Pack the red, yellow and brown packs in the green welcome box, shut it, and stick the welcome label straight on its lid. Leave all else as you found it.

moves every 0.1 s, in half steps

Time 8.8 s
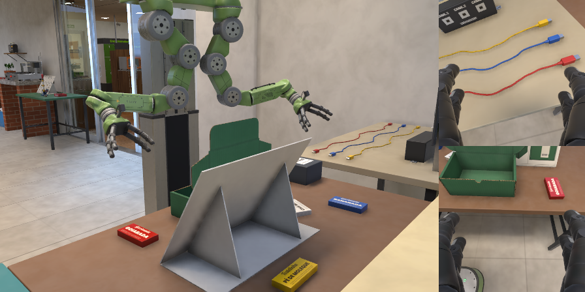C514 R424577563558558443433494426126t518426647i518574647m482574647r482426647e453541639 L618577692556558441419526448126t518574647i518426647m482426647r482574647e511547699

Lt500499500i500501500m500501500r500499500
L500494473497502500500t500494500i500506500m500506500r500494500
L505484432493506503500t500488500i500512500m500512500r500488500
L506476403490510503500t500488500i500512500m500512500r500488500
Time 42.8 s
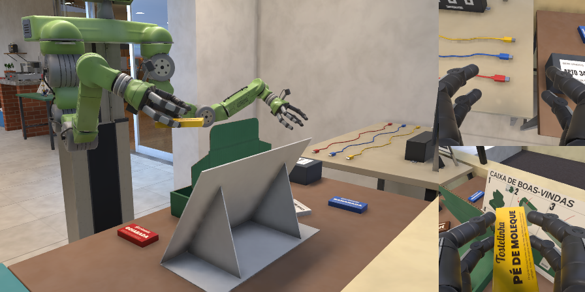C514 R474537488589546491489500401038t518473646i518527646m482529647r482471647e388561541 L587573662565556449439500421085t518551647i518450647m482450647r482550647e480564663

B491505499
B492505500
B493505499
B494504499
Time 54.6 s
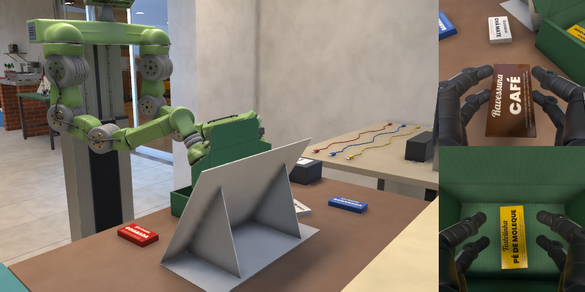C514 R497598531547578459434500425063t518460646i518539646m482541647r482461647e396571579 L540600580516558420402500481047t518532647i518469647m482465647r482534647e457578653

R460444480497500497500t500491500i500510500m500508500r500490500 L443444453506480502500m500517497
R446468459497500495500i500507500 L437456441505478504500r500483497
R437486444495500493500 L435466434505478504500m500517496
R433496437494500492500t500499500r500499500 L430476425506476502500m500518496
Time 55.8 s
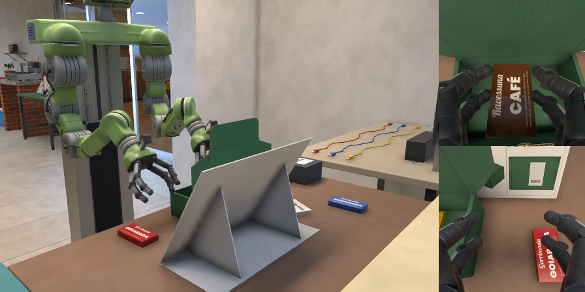C514 R456591496559564450435501424081t518451647i518549647m482548647r482451647e371578581 L499588532548571448427500432047t518532647i518469647m482466647r482534647e443570632

R436522455492500494500 L484498485m500521495r500479495
R433526458494500492500 L497498503500500500500
R435526463494500492500
R458518476494502495500 Lm500522495r500478495
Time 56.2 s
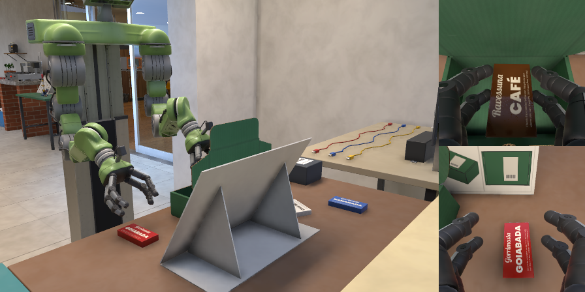C514 R442597486562558448436501424081t518451647i518549647m482548647r482451647e367580584 L496588530550571450429500430047t518532647i518469647m482466647r482534647e442569630

L502498501
hold
Lm500523494r500477494
hold
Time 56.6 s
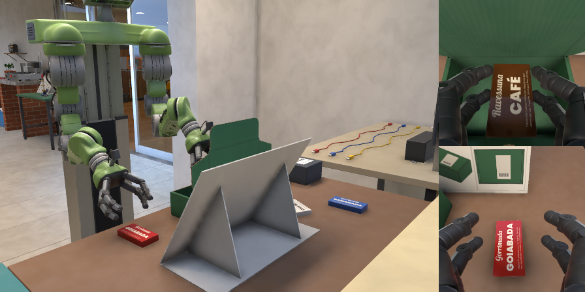C514 R440598485562557446435500424081t518451647i518549647m482548647r482451647e366581585 L497588530549571450429500430047t518532647i518469647m482466647r482534647e442569630

hold
L499498504m500524494r500476494
R502498504
hold
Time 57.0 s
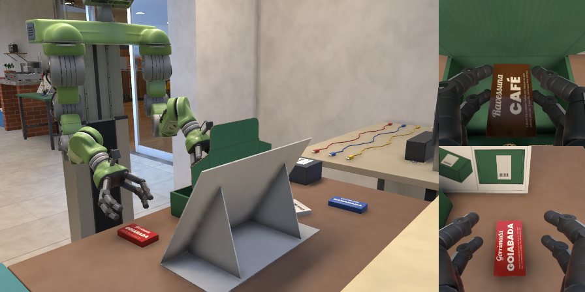C514 R440598485562557446435500424081t518451647i518549647m482548647r482451647e366581585 L497588530549571450429500430047t518532647i518469647m482466647r482534647e442569630

L500498503m500525494
Lr500475493
Lm500525493
hold
R503514503 L503518500m500526493r500474493
R509540502500498500500 L508554496
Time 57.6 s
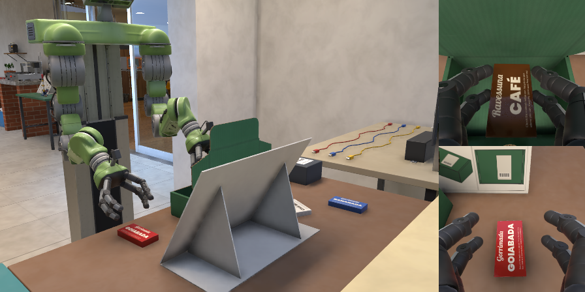C514 R441599485562557446435500424081t518451647i518549647m482548647r482451647e366581585 L497589530549571450429500430047t518532647i518469647m482466647r482534647e442570630

R513558500t500505500i500495500m500496500r500505500 L511580493
R513558500t500510500i500486500m500487500r500513500 L510584490r500473493
R510550500t500502500i500498500m500498500r500502500 L508570494m500527493
R506542499t500504500i500493500m500493500r500507500 L503552500r500473492
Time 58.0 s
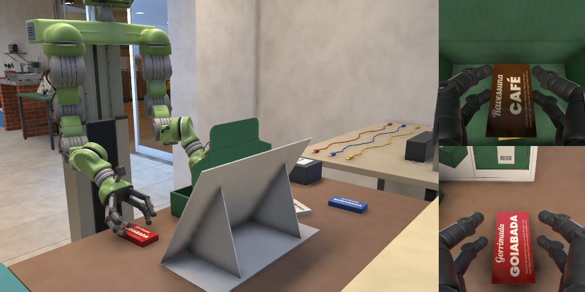C514 R443611485563557447435500424066t518458647i518540647m482541647r482459647e366583585 L499606528549571450429500430047t518532647i518469647m482466647r482534647e443574631

R502528501t500498500i500504500m500503500r500497500 L499530504m500527492
Lr500472492
R499500502 Lm500528492
hold
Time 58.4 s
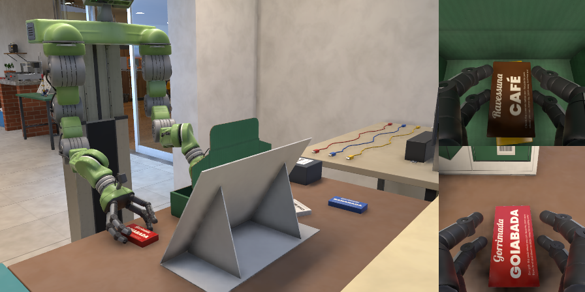C514 R444615484563557447435500424071t518457647i518543647m482543647r482457647e366584585 L499610528550571450429500430047t518532647i518469647m482466647r482534647e442575632

Rt500506500i500494500m500494500r500506500 Lt500506500i500494500m500523494r500477494
Rt500512500i500488500m500488500r500512500 Lt500512500i500488500m500516496r500484496
Rt500512500i500488500 Li500488500m500514496r500486496
Rt500505499i500493499m500493499r500507499 Lt500507500m500512497r500488497
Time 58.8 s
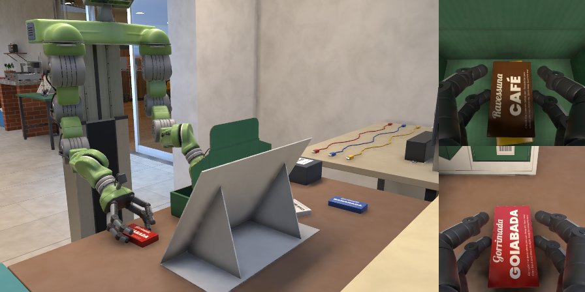C514 R444615484563557447435500424052t518466647i518535647m482535647r482465647e367584585 L499610528549571450429500430066t518541647i518460647m482466646r482534646e442575632

Rt500515496i500478494m500477494r500522494 Lm500510497r500490497
Rt500524492i500465487m500463486r500537486 Lm500509498r500491498
Rt500521493i500470488m500464487r500535487 Lm500507498r500493498
Rt500490504i500514505m500498501r500502501 Lm500505499r500495499
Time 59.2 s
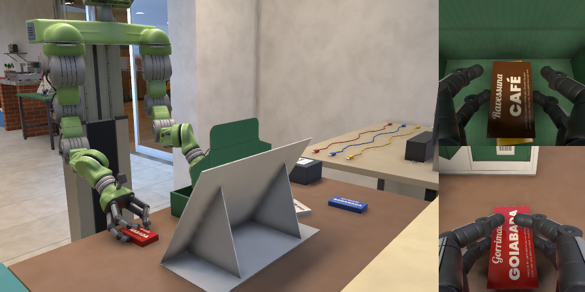C514 R444615484563557447435500424001t518488640i518505637m482533646r482467646e366584585 L499610528549571450429500430072t518544647i518456647m482465646r482535646e442575632

Rm500497501r500502501 Lm500504499r500496499
Rr500503501 Lm500502500r500498500
Rt500494501i500511502m500495500 Lm500501500r500499500
Rr500506500 Lm500499500r500501500
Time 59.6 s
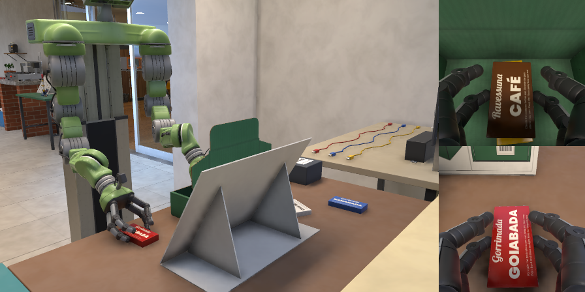C514 R443614484563557447435500424043t518470647i518530647m482534647r482466647e366584585 L499610528549571450429500430072t518544647i518456647m482464646r482536646e442575632

Rm500494500 Lm500497500r500503500
Rm500493499r500507499 Lm500496501r500504501
Rm500492499r500507499 Lm500495501r500505501
Rr500508499 Lm500494501r500506501
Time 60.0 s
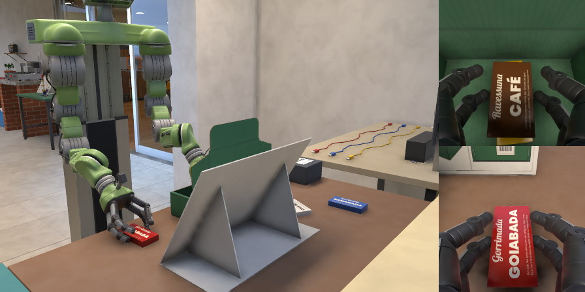C514 R443614484563557447435500424045t518469647i518531647m482534647r482466647e366584585 L499610528549571450429500430072t518544647i518456647m482461647r482539646e442575632

Rm500491498
Rr500509498 Lm500497500r500503500
Rm500490498
Rm500490498r500510498
Rm500489498
Rr500511498
Rm500488498
Rr500512498
Rm500487497
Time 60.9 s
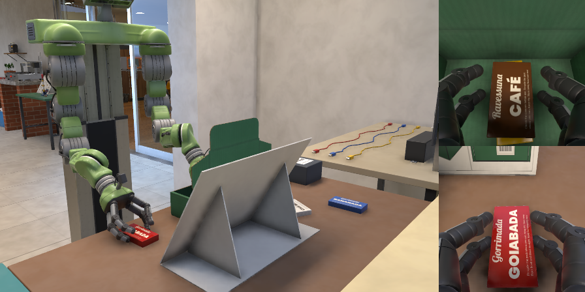C514 R444615484563557447435500424045t518469647i518531647m482534647r482466647e367584585 L499610528549571450429500430072t518544647i518456647m482456647r482544647e442575632

R499480504r500513497 L496480505
R496446507m500486497 L487444513
R503420515r500514497 L484420520500502500500t500494500i500506500m500505500r500495500
R518420525m500486497r500515497 L488418524500504500500t500489500i500511500m500511500r500489500
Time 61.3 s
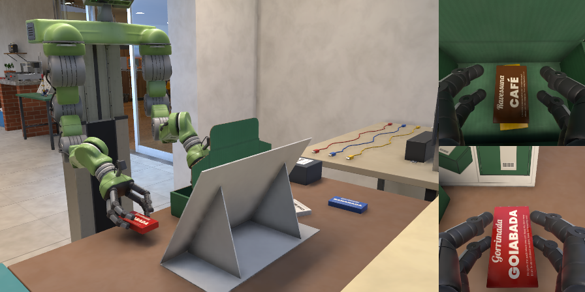C514 R444604486563557447435500424045t518469647i518531647m482533647r482466647e366582585 L497599531549571450428500431067t518541647i518458647m482458647r482542647e442573633

R538432536502500501500m500485497 L500432528501510498500t500488500i500512500m500512500r500488500
R555440543r500516497 L517446537501518496500t500488500i500512500m500512500r500488500
R568454550503500503500 L529458544501524496500t500489500i500512500m500512500r500488500
R571464555m500484496 L536466548501530496500t500495499i500507499m500508499r500492499
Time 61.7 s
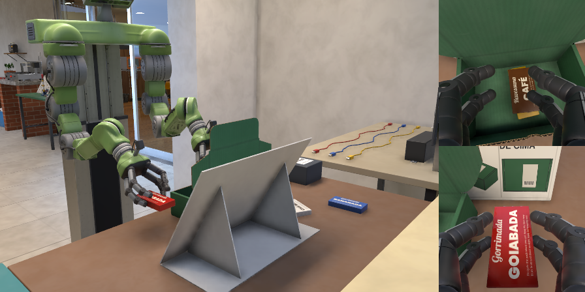C514 R456592496562559448435500424045t518469647i518531647m482533647r482466647e368579584 L501588538543570443419503442037t518526647i518473647m482472647r482528647e442572638

R573472562502500501500r500517496 L539472550502532494500t500483494i500524492m500525492r500476492
R578480572500500503500m500483496 L541474551502532494500t500498500i500503500m500503500r500497500
R585486577502500501500r500518496 L542474550502532494500t500491498i500512497m500512497r500488497
R585494577502500501500 L543476548502532494500t500506503i500492504m500491504r500508504
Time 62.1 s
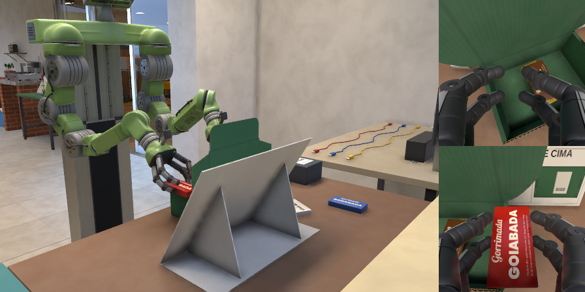C514 R474589510560560448434500425045t518469647i518531647m482533647r482466647e373577582 L509583548532569435407507463018t518518645i518484644m482485644r482516644e445571643

R583496575503500503500m500482496r500519496 L542474547502532494500m500494502r500506502
R580498576 L542474550504534493500
R577498573502500501500r500520496 L545472549504534493500
R576498575502500501500m500481495r500520495 L546474548502536494500
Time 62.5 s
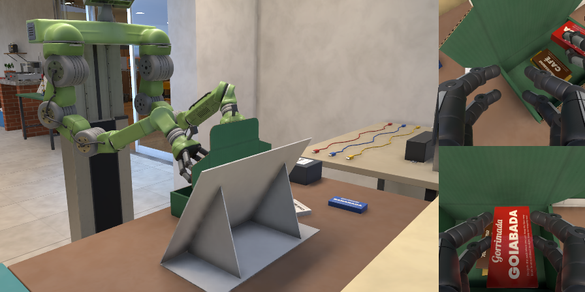C514 R491589526559562448434500425045t518469647i518531647m482533647r482467647e383575582 L518577558518569430402513487029t518523647i518478647m482478647r482523647e451568645

R558496558502500501500 L547474541502536494500
R528498528m500480495r500521495 L546474532502536494500
L544476523504534493500
Rr500522495 L541478513504532493500
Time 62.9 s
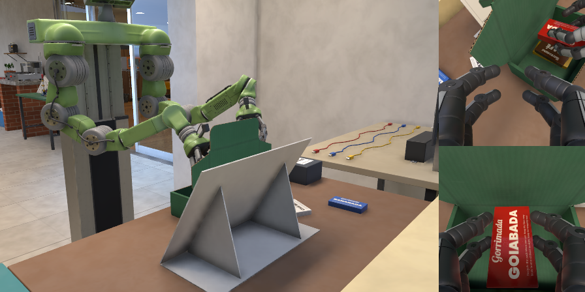C514 R497589531558562448434500425045t518469647i518531647m482533647r482467647e389574582 L528573565503570429402518513029t518523647i518478647m482478647r482523647e463562643

R494496501m500479495 L538482500502530494500
Rr500522494 L536486491504528495500
Rm500478495r500523494 L539486480502526494500
L541486469502526494500
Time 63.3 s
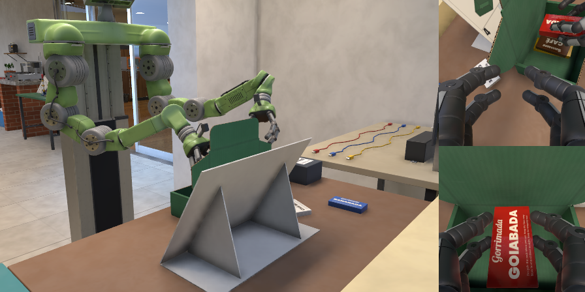C514 R497589531559562448434500425045t518469647i518531647m482533647r482467647e389574582 L537570562491571431408521534029t518523647i518478647m482478647r482523647e476554638

Rr500524494 L543486460502528494500
L544488456502530494500
Rm500477494 L532490464501524493500
Rm500476494r500524493 L514492483
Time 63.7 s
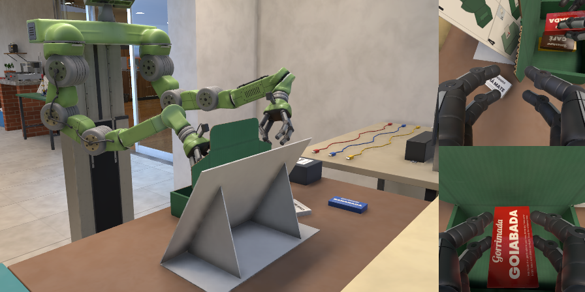C514 R497589531559562448434500425045t518469647i518531647m482533647r482467647e389574582 L545568554480573435417523551029t518523647i518478647m482478647r482523647e490542630

Rr500525493 L500496497500502497500
R496496502
Rm500475494
Rm500475493 L497500500500498500500
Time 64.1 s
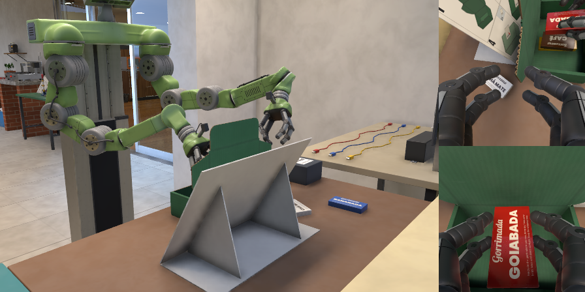C514 R497589532559562448434500425045t518469647i518531647m482533647r482467647e389574582 L545568554480573434418524551029t518523647i518478647m482478647r482523647e491541630

Rm500474493r500526493
R498500496
R495500496r500526492
Rm500473493r500527492
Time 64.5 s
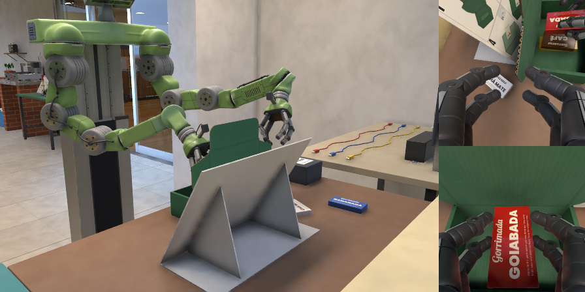C514 R497590531559562448434500425045t518469647i518531647m482533647r482467647e389574582 L545568554480573434417524551029t518523647i518478647m482478647r482523647e491541630

hold
Rm500472492
R498500499
R504524495r500528492
R508552491m500471492
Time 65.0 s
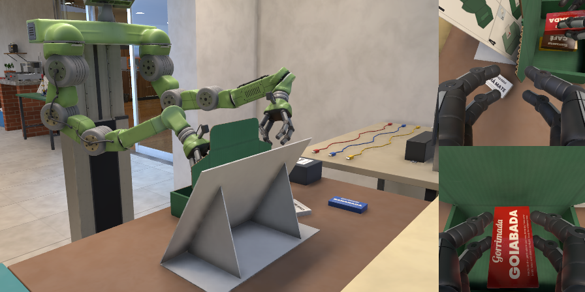C514 R497591530559562448434500425045t518469647i518531647m482533647r482467647e389574582 L545568554480573434417524551029t518523647i518478647m482478647r482523647e491541630

R508564491r500528491
R506556492m500471491r500529491
R501544496m500470491
R498532499t500497500i500503500m500472492r500527492
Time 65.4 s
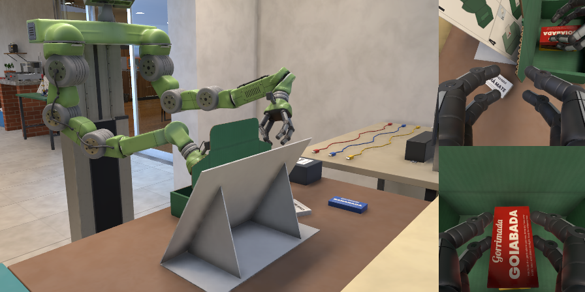C514 R499604529558563448434500425045t518469647i518531647m482533647r482467647e389577582 L545568554480573434417523551029t518523647i518478647m482478647r482523647e491541630

R497516500t500492500i500508500m500478494r500521494
Rt500488500i500512500m500483495r500516495
Rm500485496r500514496
Rm500487496r500513496
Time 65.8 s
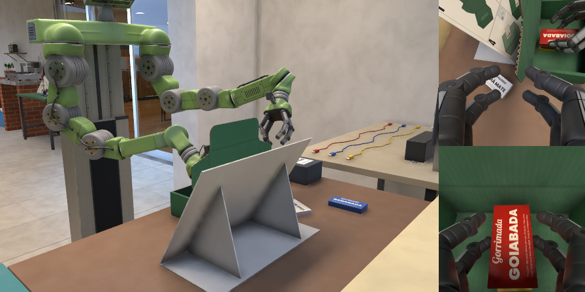C514 R499606529559562448434500425065t518459647i518541647m482533646r482466646e388578582 L545568554480573434417524551029t518523647i518478647m482478647r482523647e491541630

Rm500489497r500511497
Rm500490497r500509497
Rm500492498r500508498
Rm500494499r500506499
Rm500496499r500505500
Rm500497500r500503500
Rm500499500r500501500
Rm500501500r500500501
Rm500502500r500498500
Rm500503501r500497501
Rm500505501r500496500
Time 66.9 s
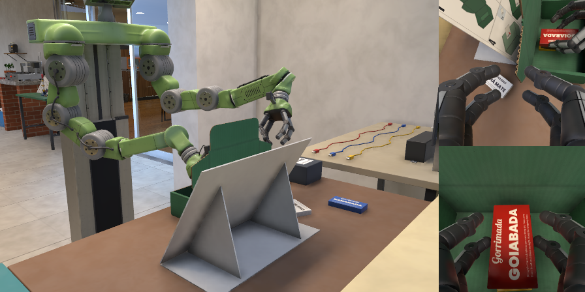C514 R499606529559562448434500425069t518457647i518543647m482537646r482463646e388578582 L545568554480573434417524551029t518523647i518478647m482478647r482523647e491541630

Rm500506501r500494501
Rm500505500r500495500
Rr500496500
Rm500502500
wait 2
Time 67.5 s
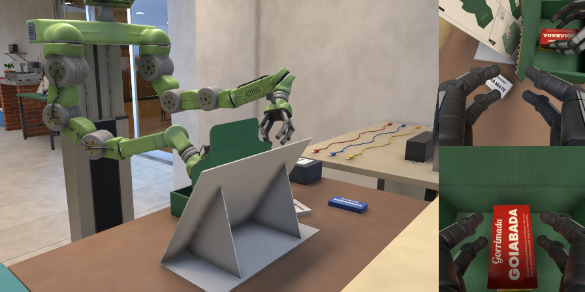C514 R499606529559562448434500425069t518457647i518543647m482543647r482457647e388578582 L545568554480573434417524551029t518523647i518478647m482478647r482523647e491541630

hold
hold
R499498502
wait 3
R487466510
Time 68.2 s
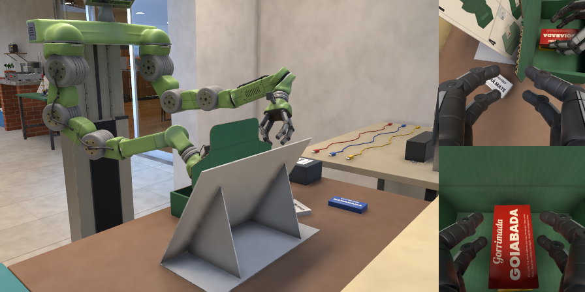C514 R499606529559562448434500425069t518457647i518543647m482543647r482457647e389578582 L545568554480573434417524551029t518523647i518478647m482478647r482523647e491541630

R476434517t500503500i500497500m500497500r500503500
R468428510500494500500t500508500i500492500m500492500r500508500
R466440498499488502500t500512500i500488500m500488500r500512500
R460454480496480505500t500512500i500488500m500488500r500512500
